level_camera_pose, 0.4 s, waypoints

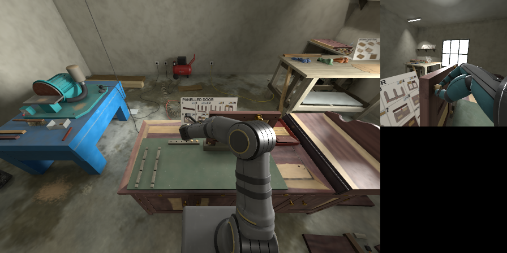R 131 495 553, 28 58 76, 91 -42 -1, 2, tips 13 28 104, 13 49 105, 5 38 53. Base. Head 0 45. Camera 806, 0 71 71, 100 0 0
R533624388528558576591458499002t500500500i500500500m500500500 B500500500 E500500

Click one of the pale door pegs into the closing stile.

R532624392527558576591458500000t503525488i505476487
